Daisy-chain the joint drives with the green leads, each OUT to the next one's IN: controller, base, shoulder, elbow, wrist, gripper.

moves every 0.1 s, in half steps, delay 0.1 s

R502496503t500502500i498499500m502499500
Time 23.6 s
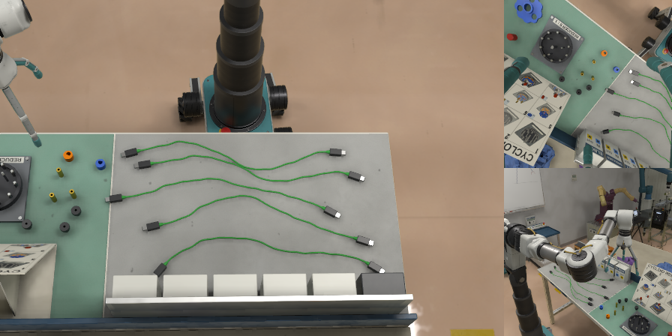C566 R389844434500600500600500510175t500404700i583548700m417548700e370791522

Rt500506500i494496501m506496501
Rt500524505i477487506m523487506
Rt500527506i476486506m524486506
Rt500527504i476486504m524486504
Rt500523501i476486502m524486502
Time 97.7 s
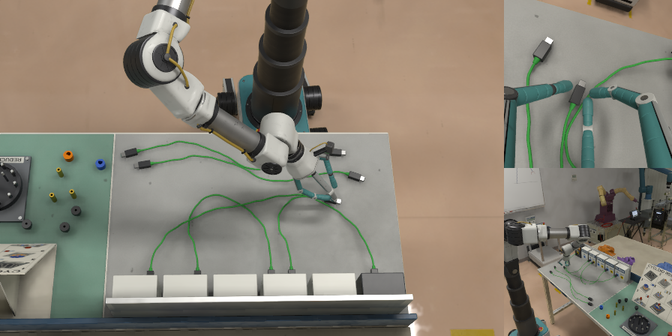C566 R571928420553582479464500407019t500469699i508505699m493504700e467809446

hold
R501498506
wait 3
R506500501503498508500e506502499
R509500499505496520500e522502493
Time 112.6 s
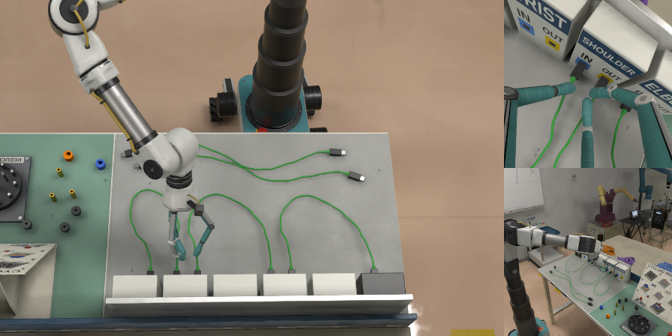C566 R481917379506582443401500489017t500473698i507505700m493503699e425807472

R635492576500458500500t500498500
R635492576500458500500
R633492577500458500500t500499500e523500476
R634492575500456500500
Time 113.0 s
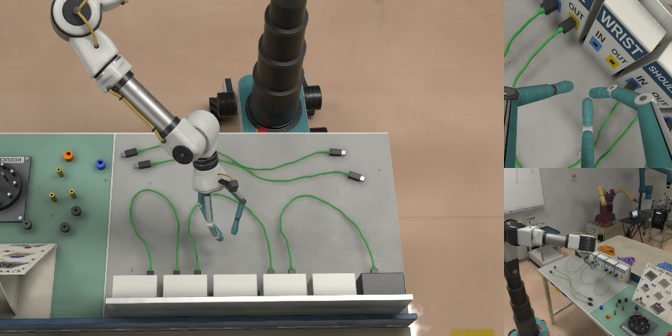C566 R503916391519582446406500466019t500470699i507505700m492504700e427807470

R635492574500456500500
R635492574502458499500
R635492576502458499500e547500459
R634492575500458500500e552498456
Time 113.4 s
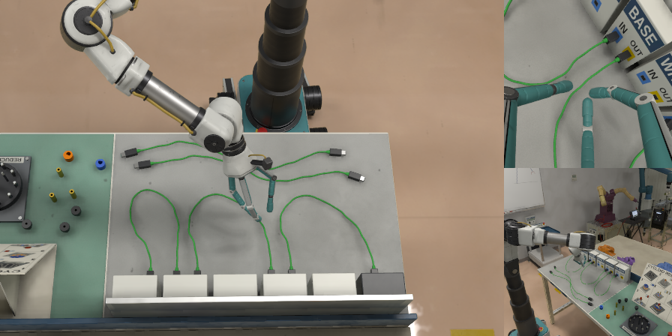C566 R526915403532582452417500444020t500469699i507505700m492504700e433807465

R635496574500458500500e562500452
R634502572500458500500e571506451
R634514572500458500500e578512451
R632524571500460500500e586520453
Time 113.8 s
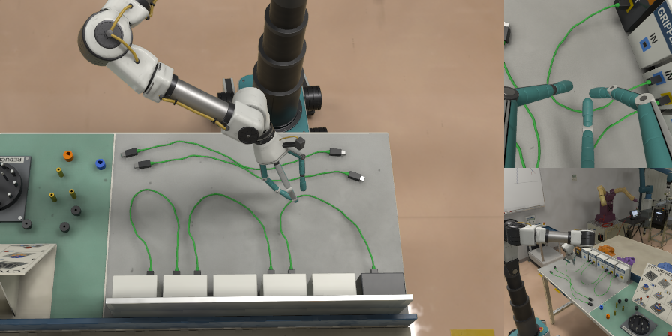C566 R549914415542582461432500426020t500469699i507505700m492504700e444808457

R629538571500462500500e596530457
R625548568500464500500e601534461
R617552564500466500500
R605548555500470500500
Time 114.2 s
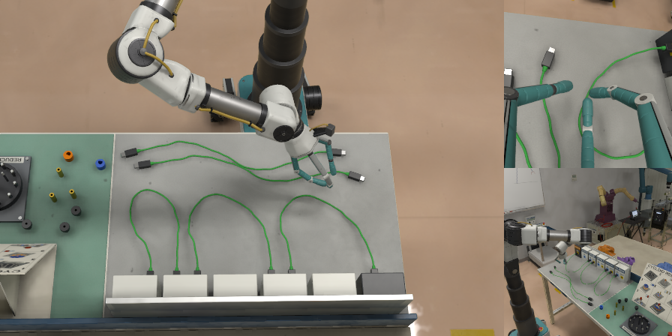C566 R568919426549582470448500414020t500469699i507505700m492504700e460812449

R582538545500476500500
R558528532500484500500
R533514519500490500500
R516506511
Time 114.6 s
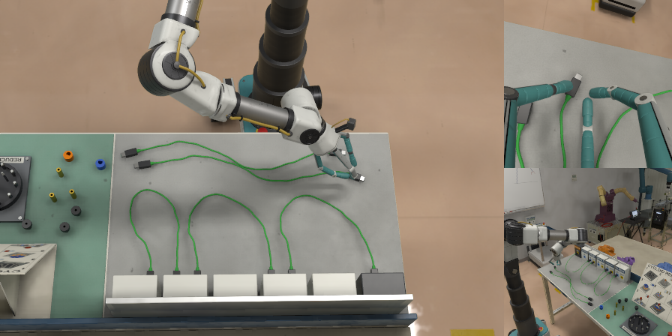C566 R586927436553582479464500407020t500469699i507505700m492504700e474817445

hold
hold
hold
R501514502
R502528503
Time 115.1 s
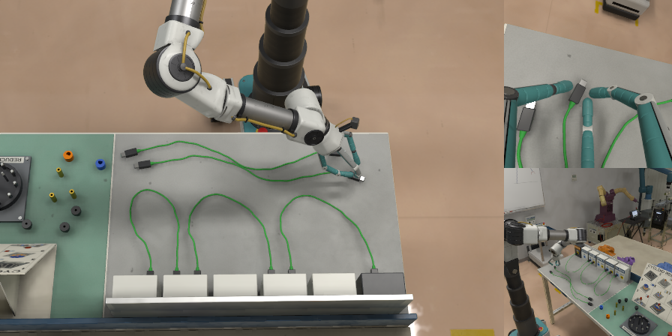C566 R588928437554582480466500406020t500469699i507505700m492504700e476818445

R502540503
R502540503
R502536503
R502530503
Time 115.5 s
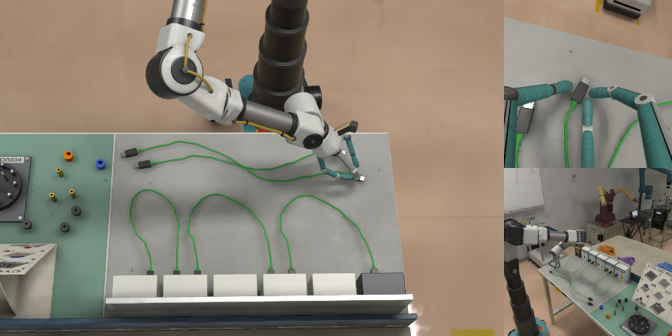C566 R588934437554582481466500406020t500469699i507505700m492504700e477822446

hold
R501510502
Rm499501500
Rm497501501
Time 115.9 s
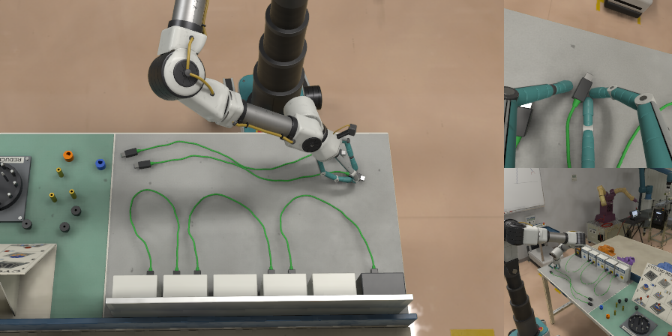C566 R588938437554582480466500406018t500469699i507505700m494504699e477824447

Rm495502502
Rm493503503
Rt500505500i495497500m502498501
hold
Rt500505500m503498501
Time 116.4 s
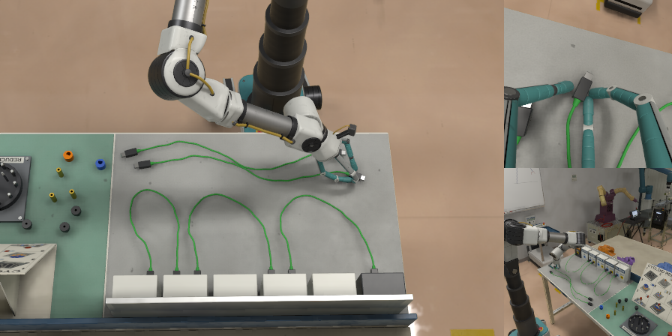C566 R588938437554582480466500406014t500472699i506503700m495503699e477824447

Rt500505500m502499500
Rt500501500i495498498
Rt500515495i477488489m518489490
R504488502500502500500t500530489i460478476m535479478
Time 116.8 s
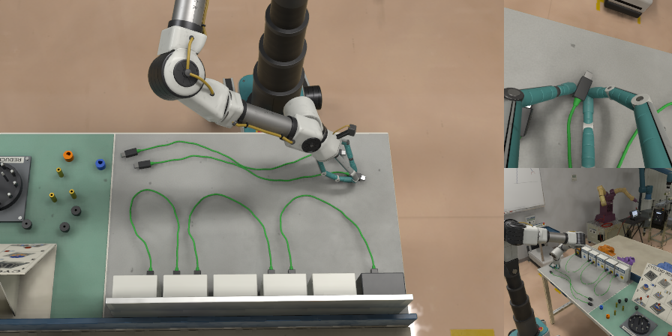C566 R588938437554582480466500406011t500475700i506502701m497502700e478825447

R502466503t500534486i456476471m541477473e491476494
R488442491500508500500t500526490i463480477m534481479e474464495
R464422476500520500500t500525491e444458502
R436416458500534500500e419462513
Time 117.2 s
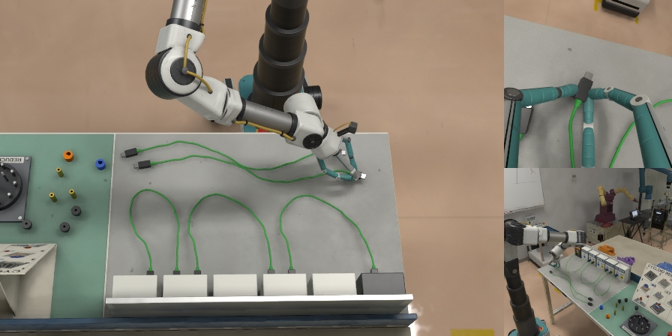C566 R587932436553582479463500407007t500478697i504502700m497502699e476822446

R410414443500544500500e403466523
R397422432500552500500e400470529
R390432425500558500500e406480535
R385448421500562500500e415486537
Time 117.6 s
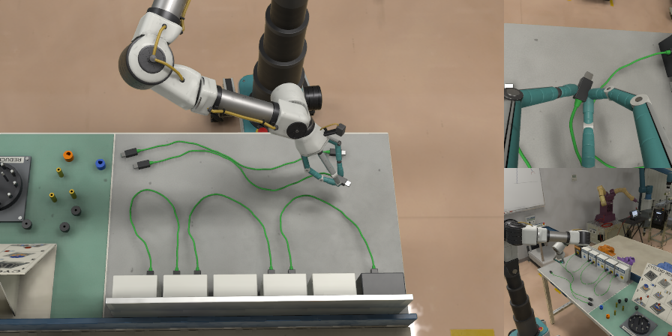C566 R572919425547582467442500419007t500478698i504502700m497502699e462816449

R381464419500564500500e426492537
R379480415498564501500e438498534
R379492415498564501500e451504531
R378504414498564501500e462508526
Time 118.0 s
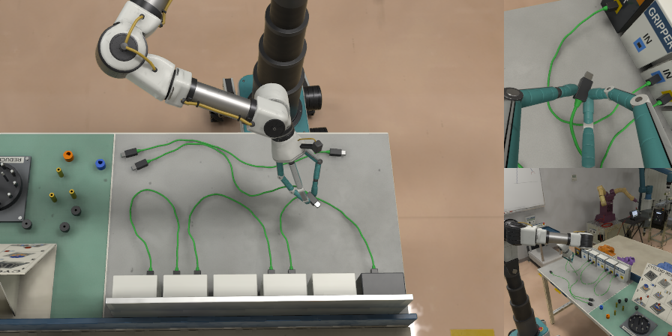C566 R551914410532582453417501445007t500478698i504502700m497502699e449815455

R379516415498562504500e471510521
R381528414498562504500e485516514
R383538415497560507500e498522508
R395544415497554507500e510526501
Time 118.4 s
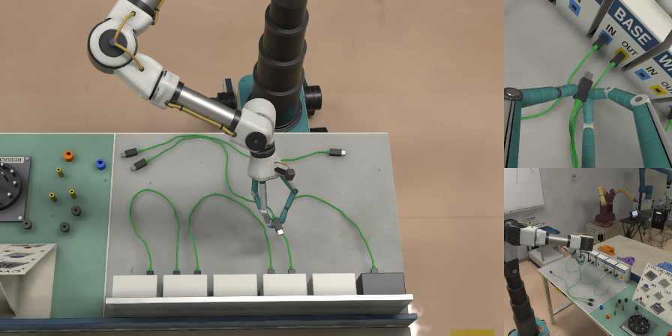C566 R529917395512582444403499477007t500478698i504502700m497502699e444816458

R414546419497546507500e520526495
R439540425498534504500
R465530432498522504500
R484522444498512501500
